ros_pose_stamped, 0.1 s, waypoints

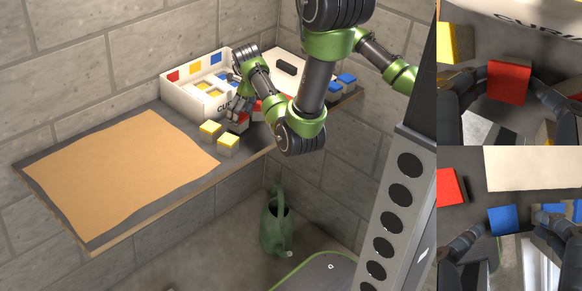R 395 -207 92, 25 -25 -94, 0 -97 26, 66, tips 0 -42 145, 12 41 146, -12 41 146. L 477 60 40, 5 27 -96, 19 -95 -26, 45, tips 0 31 144, 12 -31 146, -12 -31 146. Base. Camera -476 1037 1025, 57 -53 -63, -67 -74 1
right_pose: {position: {x: 0.3946, y: -0.2069, z: 0.0917}, orientation: {x: 0.984, y: 0.018, z: 0.124, w: 0.128}}
right_gripper: {position: 0.0665}
right_thumb: {thumb_x: 0.0000, thumb_y: -0.0423, thumb_z: 0.1451}
right_index: {index_x: 0.0115, index_y: 0.0412, index_z: 0.1464}
right_middle: {middle_x: -0.0115, middle_y: 0.0412, middle_z: 0.1464}
left_pose: {position: {x: 0.4771, y: 0.0605, z: 0.0403}, orientation: {x: -0.986, y: -0.089, z: -0.040, w: 0.135}}
left_gripper: {position: 0.0450}
left_thumb: {thumb_x: 0.0000, thumb_y: 0.0311, thumb_z: 0.1442}
left_index: {index_x: 0.0115, index_y: -0.0310, index_z: 0.1458}
left_middle: {middle_x: -0.0115, middle_y: -0.0312, middle_z: 0.1460}
base: {forward: 0.0000, left: 0.0000, turn_left: 0.000}

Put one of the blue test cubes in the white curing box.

right_pose: {position: {x: 0.3935, y: -0.2074, z: 0.0914}, orientation: {x: 0.984, y: 0.012, z: 0.122, w: 0.127}}
right_gripper: {position: 0.0670}
right_thumb: {thumb_x: 0.0000, thumb_y: -0.0417, thumb_z: 0.1450}
right_index: {index_x: 0.0115, index_y: 0.0410, index_z: 0.1464}
right_middle: {middle_x: -0.0115, middle_y: 0.0410, middle_z: 0.1464}
left_pose: {position: {x: 0.4771, y: 0.0606, z: 0.0900}, orientation: {x: -0.986, y: -0.089, z: -0.040, w: 0.135}}
left_gripper: {position: 0.0311}
left_thumb: {thumb_x: 0.0000, thumb_y: -0.0006, thumb_z: 0.1323}
left_index: {index_x: 0.0115, index_y: -0.0047, index_z: 0.1378}
left_middle: {middle_x: -0.0115, middle_y: -0.0048, middle_z: 0.1381}
base: {forward: -0.0005, left: -0.0003, turn_left: 0.000}
